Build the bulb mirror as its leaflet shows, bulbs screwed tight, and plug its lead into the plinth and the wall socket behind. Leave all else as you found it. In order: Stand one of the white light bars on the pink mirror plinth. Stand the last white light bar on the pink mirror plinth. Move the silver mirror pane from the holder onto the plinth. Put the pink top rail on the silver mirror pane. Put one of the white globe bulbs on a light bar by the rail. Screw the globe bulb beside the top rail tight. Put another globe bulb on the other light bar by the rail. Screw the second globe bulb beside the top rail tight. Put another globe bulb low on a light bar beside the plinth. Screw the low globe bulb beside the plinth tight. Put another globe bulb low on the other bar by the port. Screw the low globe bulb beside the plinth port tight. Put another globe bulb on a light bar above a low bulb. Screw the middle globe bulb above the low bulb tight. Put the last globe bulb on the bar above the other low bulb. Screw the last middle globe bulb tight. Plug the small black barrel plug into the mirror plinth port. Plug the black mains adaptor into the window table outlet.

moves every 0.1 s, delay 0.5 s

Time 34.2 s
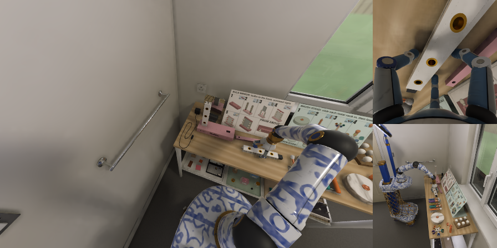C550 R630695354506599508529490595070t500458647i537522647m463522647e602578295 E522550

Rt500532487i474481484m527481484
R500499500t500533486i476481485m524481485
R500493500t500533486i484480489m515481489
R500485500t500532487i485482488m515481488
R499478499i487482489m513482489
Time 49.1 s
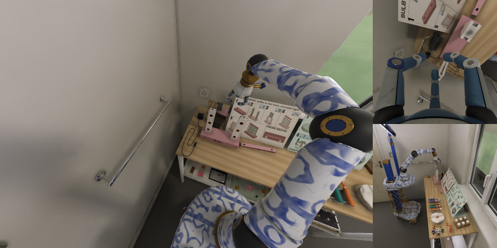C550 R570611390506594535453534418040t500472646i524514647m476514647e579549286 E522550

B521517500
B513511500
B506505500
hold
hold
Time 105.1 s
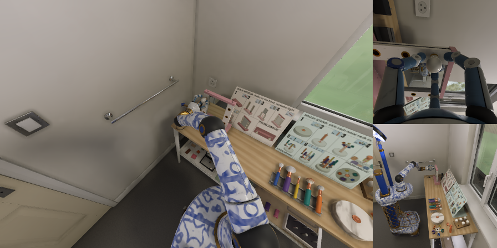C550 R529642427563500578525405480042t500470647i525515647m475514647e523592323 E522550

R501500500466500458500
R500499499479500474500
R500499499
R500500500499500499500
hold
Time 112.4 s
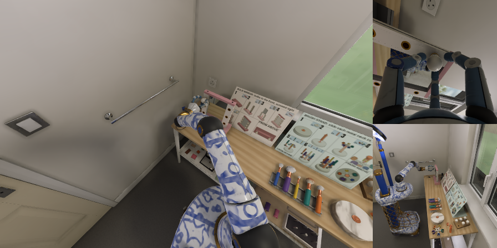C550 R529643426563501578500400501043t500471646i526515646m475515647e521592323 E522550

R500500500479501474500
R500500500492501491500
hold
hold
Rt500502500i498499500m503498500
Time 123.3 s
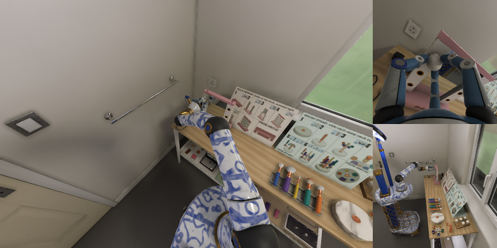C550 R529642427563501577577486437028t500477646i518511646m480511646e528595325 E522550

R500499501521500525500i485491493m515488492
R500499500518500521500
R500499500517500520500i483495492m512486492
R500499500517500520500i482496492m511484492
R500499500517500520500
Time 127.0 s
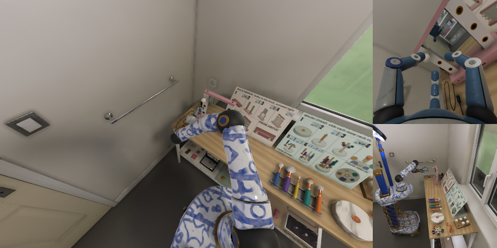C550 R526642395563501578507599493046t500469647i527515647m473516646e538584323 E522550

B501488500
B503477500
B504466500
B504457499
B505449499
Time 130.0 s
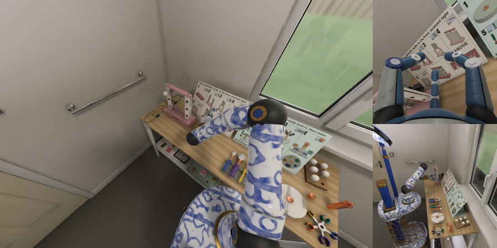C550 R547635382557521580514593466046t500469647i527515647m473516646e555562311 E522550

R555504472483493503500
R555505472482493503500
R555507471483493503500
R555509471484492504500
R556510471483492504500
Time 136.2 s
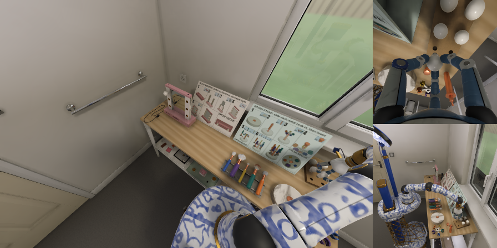C550 R687673306500600503572502431028t500479646i518511646m480512646e619583272 E522550

R441484516513470499500e485474469
R441484518513470500500e488481470
R443485519512470501500e492488475
R444486520512471501500e495494479
R444487522511472502500e498498483
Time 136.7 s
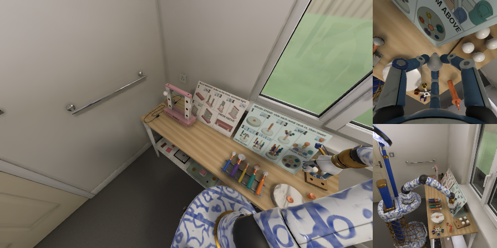C550 R664666312501598519594506467028t500479646i518511646m480512646e609562263 E522550

R443486523511472502500
R444487524510473501500
R445488525510474500500
R444488527512474497500
R444488527514475494500
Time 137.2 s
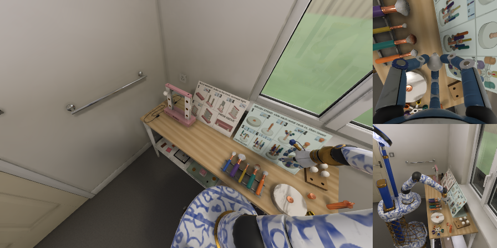C550 R631658323486592537597505524028t500479646i518511646m480512646e602551249 E522550

R444489527517476491500i488491493
R444490528520477488500
R445490529522478484500
R446491529524480481500
R447492528525481479500
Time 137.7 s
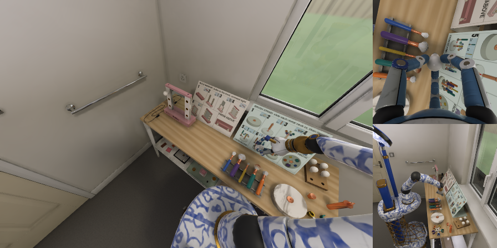C550 R600651337470585543573492568028t500479646i518511646m480512646e601550247 E522550

R451493527525483478500
R453494527524485476500i487493494
R453495528524486474500
R455495527523488473500
R457495526522491471500
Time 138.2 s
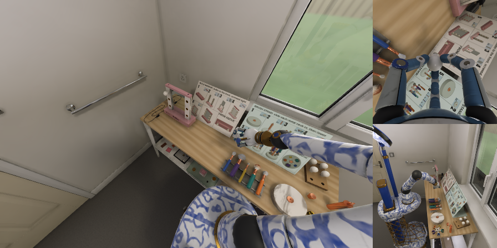C550 R570646353473574561531447579028t500479646i518510646m480512646e599549252 E522550

R459496526521494469500
R460497527519497468500e459517552
R460498528517500466500e457523551
R459500529514503465500e449528547
R458501529511507464500e443531542
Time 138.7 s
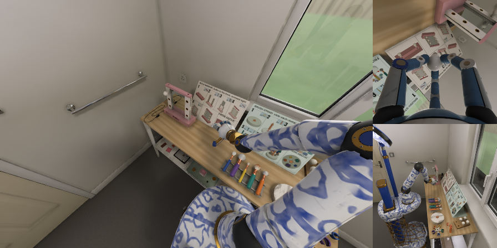C550 R545643369484553584477416549028t500479646i518510646m480512646e579543275 E522550

R458501530509511464500e439535536
R458501531505514465500e436540529
R458502532502516467500e438544522
R459502531499518470500e441548517
R462503529496518474500e446551511
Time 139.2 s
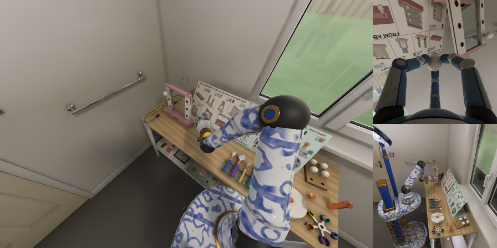C550 R524641385507527596427436523028t500479646i518510646m480512646e555551301 E522550

R468504526495516478500e454552507
R472504523495514482500
R478503519495512487500
R483502515496509490500
R491501508498504494500
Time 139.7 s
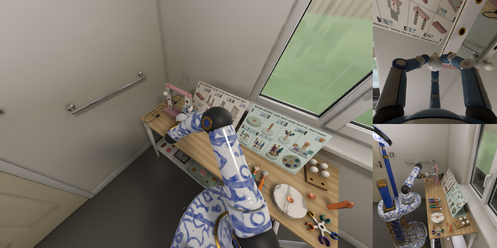C550 R503641402544508589412487545028t500479646i518510646m480512646e523573315 E522550

hold
hold
R500500501
hold
hold
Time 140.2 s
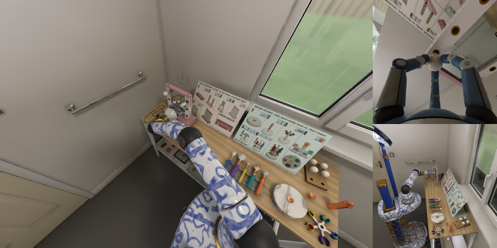C550 R492642412565501576425516564028t500479646i518510646m480512646e503600316 E522550

R502500502
R503500504
R503500505
R503500504
R504500504
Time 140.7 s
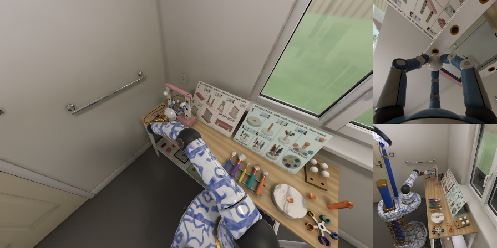C550 R491642413565500576425516564028t500479646i518510646m480512646e502602316 E522550

R504500504
R504500504
R503499504
R503499504
R504500504
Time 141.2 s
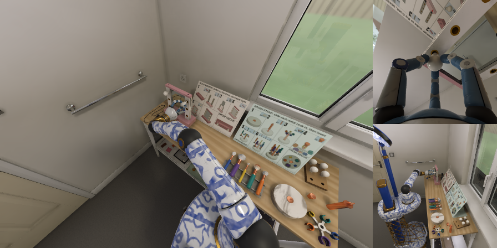C550 R493643415565500576425516564028t500479646i518510646m480512646e502603317 E522550

hold
hold
R500500500
hold
hold
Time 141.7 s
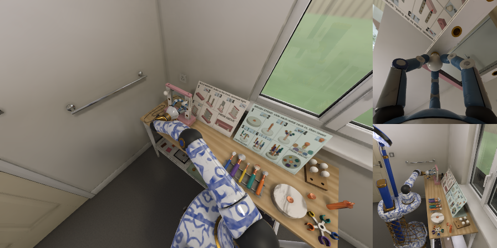C550 R495643417565500576425516564028t500479646i518510646m480512646e503604317 E522550

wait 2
Ri488493495
R500501500508500510500
R500502500523500528500
R499502500532501540500
R499501500535501544500
R500501501536500545500
R500501501537500546500
R500500501537500546500
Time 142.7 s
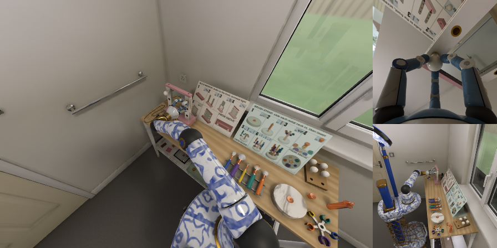C550 R495643417564500576424508564028t500479646i518510646m480512646e503604317 E522550

R500500501537500546500
R500500501537500546500
R500500501536500545500
R500500501536500545500
R501500500536500545500e510503506
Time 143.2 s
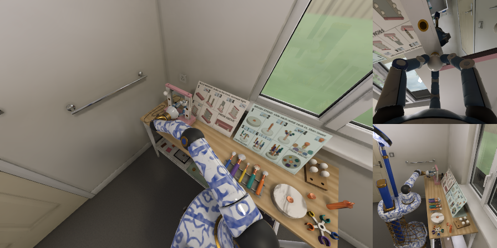C550 R494643417564502576458418538028t500479646i518511646m480512646e505604319 E522550

R501500500536500545500
R501500500536500545500
R501500500537500546500
R501500501537500545500
R501501501537501546500i487493494m511491494
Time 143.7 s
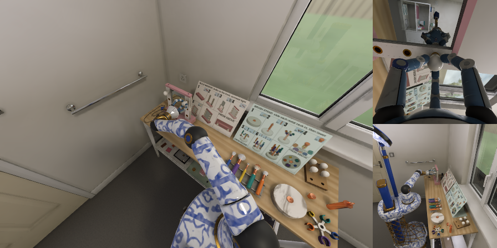C550 R494642417563503578533408477028t500479646i519511647m481513646e509604320 E522550

R500501500536501545500
R501501500536500545500
R501501500536500545500
R501501500536500545500
R500501500537501545500e504516502
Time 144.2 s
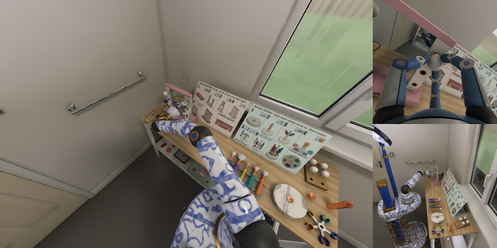C550 R495642417561501579579506439028t500479646i519510647m481513646e514606323 E522550

R501501501528501534500
R501501501513500516500
Ri486495494m511492495
hold
R500501500500500500500
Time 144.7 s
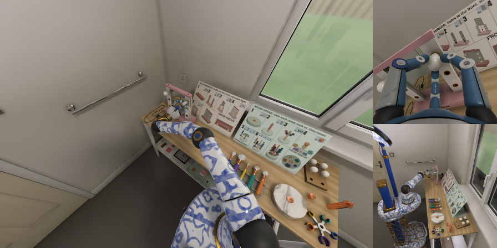C550 R495642417562499579530592477028t500478646i519510646m481512646e517611324 E522550

hold
hold
Rt500506498i494497498m506496498
Rt500499500i500499500m501500500
Ri501500500m499500500
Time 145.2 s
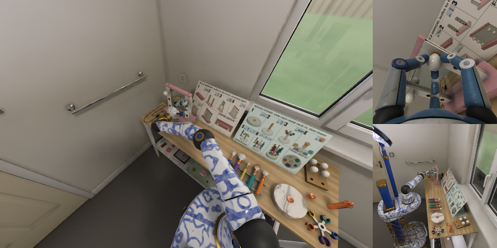C550 R495642417563499578500600502028t500478646i518510646m480511646e518614325 E522550

Rt500499500i501501500m499501500
Rt500499500i501502500m498501500
Rt500498500i502502500m498502500
Rt500495499i505504500m496503500
R500499500m497502500
Rt500498500
hold
R500499500492500490500
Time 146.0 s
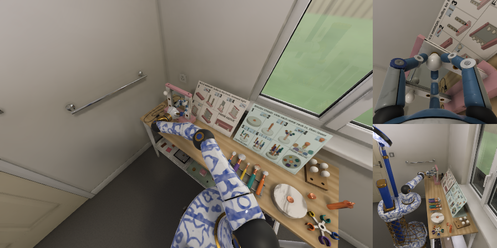C550 R495642417563499578500600502033t500475647i520511647m478512646e518614324 E522550

R500498500477500471500
R500498500467499459500
R499497500464499455500
R500498500463500455500
R499499501463500455500
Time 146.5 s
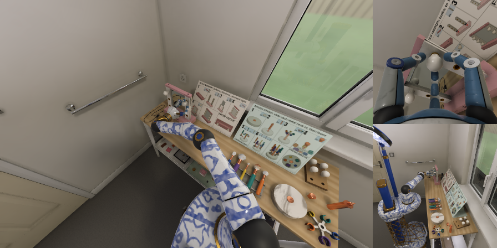C550 R495642417563499578500600502042t500471647i525514647m475514646e517614324 E522550

R499498501464500456500
R499499500464500455500
R499499500464500455500
R499500501464500455500
R499501500464500455500m500501500
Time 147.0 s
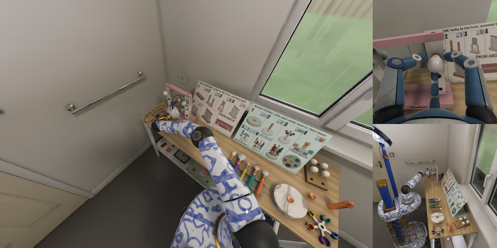C550 R495641417561500579568552447042t500471647i525514647m475514646e516609324 E522550

R499500500463500454500
R499500500464500455500
R500501499464500455500
R500501499464499455500
R500500499464499455500e498498500
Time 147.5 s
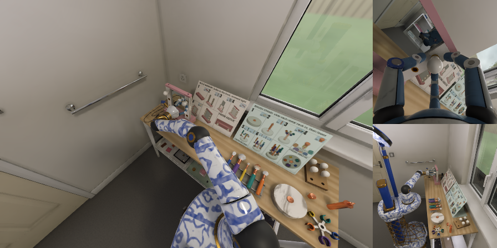C550 R494641418562501578567446448042t500471647i525514647m474514646e511605321 E522550

R501500500464500455500
R501500500464500455500
R500500499463500454500
R500500499464500455500
R500500500464500455500
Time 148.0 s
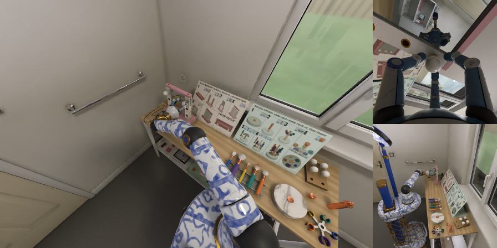C550 R494642418562501578492401507042t500471647i525514647m475515646e507604319 E522550

R500499500463500455500
R500499500471500465500
R500500500486500483500
hold
hold
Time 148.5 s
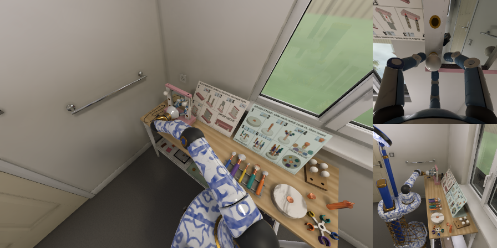C550 R494643418563501578427465559042t500471647i525514647m475515646e505603318 E522550

hold
Rt500505500i495497500m504498500
hold
Rt500505500i495497500m503498500
Rt500499500i495497500m503498501
Ri495497500m503498501
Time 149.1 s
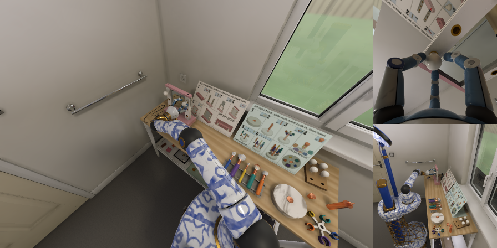C550 R494643418563501578423517562042t500471647i525514647m475515646e503602317 E522550

Ri500500499m504497500
Rm505497499
Rm505497499
Rt500502499i498499499m502499499
Rt500506498i493496498m505497498
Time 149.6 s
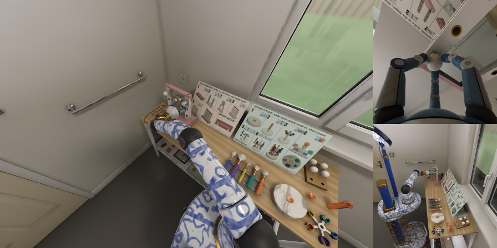C550 R494643418563501578423517562033t500474647i520511647m479513647e503602317 E522550

Rt500508497i491495497m507496496
Rt500508498i491495497m508495496
R501499499509500510500t500508497i491495496m509494495
R502499498523500529500m509494496
R502500498533500541500t500508497i490494496
R502500499536500545500t500509497i489493495m510493495
R501500499536500546500t500510496i488492494m512491494
R501500500536501546500t500511496i487492494m513491493
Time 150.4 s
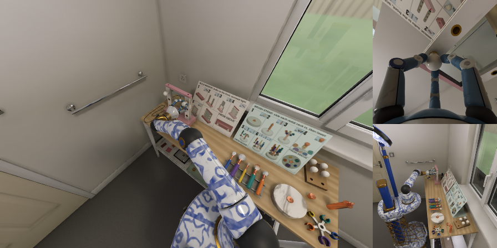C550 R494642418563501578423514562028t500474646i518511646m483510646e503602317 E522550

R500501500536501545500m512491493e506507504
R500501500536500545500
R500501500537500546500
R500501501537500546500
R500501500536500546500
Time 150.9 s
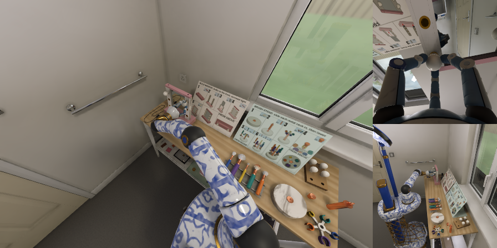C550 R495642417562501578450423541028t500475646i518510646m483510646e506602318 E522550

R500501500535500545500
R500500500536500546500
R499500500537501546500
R500500501537501546500
R500499501536500545500e509508505
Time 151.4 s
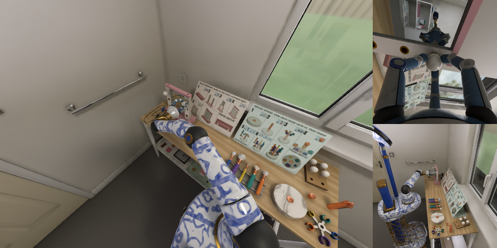C550 R495642417563501578532408475028t500475646i518510646m483510646e509604320 E522550

R499499500537500545500
R500498500537501546500
R499499500536500545500
R500499500536500544500
R500499500537501545500i489491494m513490494
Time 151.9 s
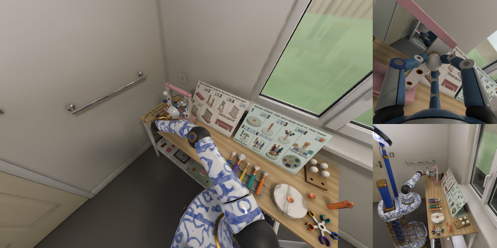C550 R495642417563501578578496437028t500475646i517511646m482510646e512607322 E522550

R500499500536501545500
R500499500528500535500
R501499500514500516500
R500499499504500504500
Rt500509496i489492494m510491494
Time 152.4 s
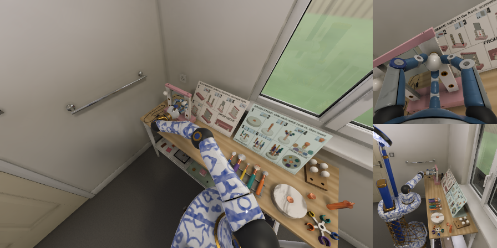C550 R495642417563501578537588469028t500475646i517511646m482510646e516611324 E522550

Rt500511496i488491493m512490493
hold
Rt500506498i494496497m506495497
Rt500501500i500500501m500500501
Rt500499500i501500500m499501500
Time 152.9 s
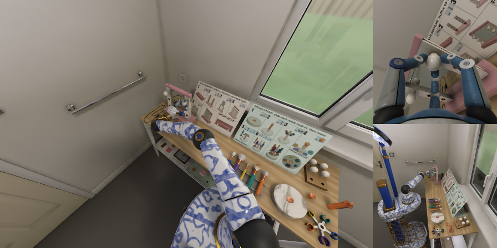C550 R495642417563501578497600501028t500475646i518510646m483510647e517614324 E522550

Rt500498500i501500500m499500500
Rt500497500i501500499m498500499
Rt500497500i502500499m498500499
Rt500497500i505502499m493503499
Rt500499500i506502500
R500500500
Ri501501500m499501500
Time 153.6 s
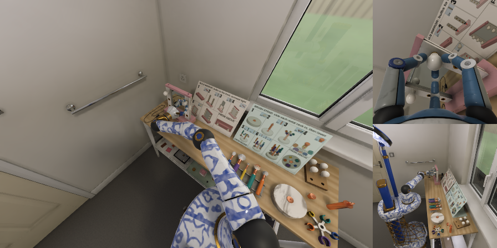C550 R495642417563501578498600501032t500473647i520512647m481512647e517614324 E522550

R500500500491500490500
R500500500477499471500
R500499500467499459500
R500499500464500455500
R499499500464500455500
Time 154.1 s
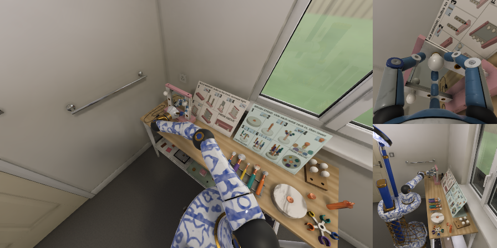C550 R495642417563501578498600501044t500470647i526515646m474515646e517614324 E522550

R499500500463499455500
R500500500464499456500
R499500500464499455500
R500500500464500455500
R500500500464500455500
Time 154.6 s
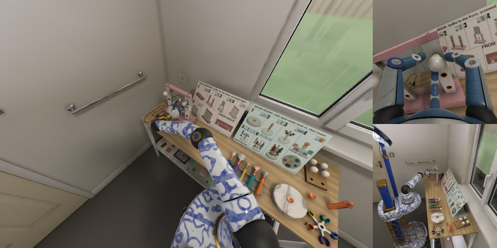C550 R495642418563501578555570455044t500470647i526515646m474515646e515610323 E522550

R500500499463499456500
R500500499464499456500
R500500499464499455500e496498499
R500500499463500454500
R501500500464500455500
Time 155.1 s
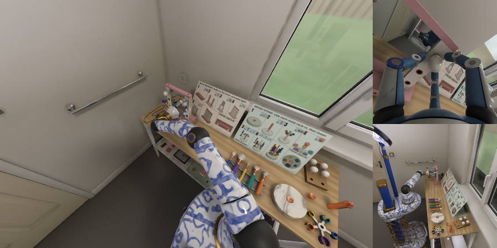C550 R494642418563501578573466441044t500470647i526515646m474515646e511607322 E522550

R501500500464499455500
R500500499464499456500
R500499499464500455500
R500499500464500455500
R500500500464500455500
